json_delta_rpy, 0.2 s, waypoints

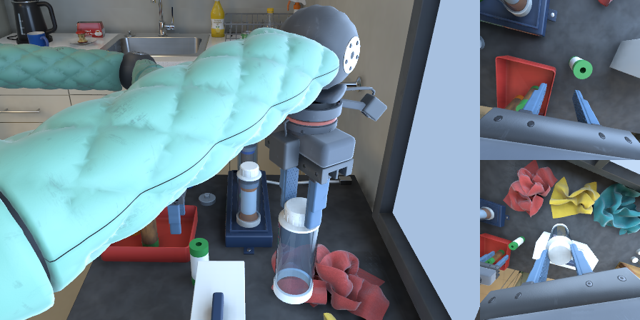R 864 -251 1103, -1 0 -100, 44 -90 -1, 41. L 681 -8 915, 0 0 -100, -9 -100 0, 52. Camera 743 -679 1416, 8 87 -48, 100 -9 0

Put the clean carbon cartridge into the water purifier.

{"right": {"position": {"x": -0.5, "y": -0.1, "z": 0.5}, "grip": 0.28}, "left": {"position": {"x": 27.5, "y": -28.1, "z": 0.0}, "rotation": {"roll": 0.2, "pitch": -0.1, "yaw": 0.0}, "grip": 0.50}}
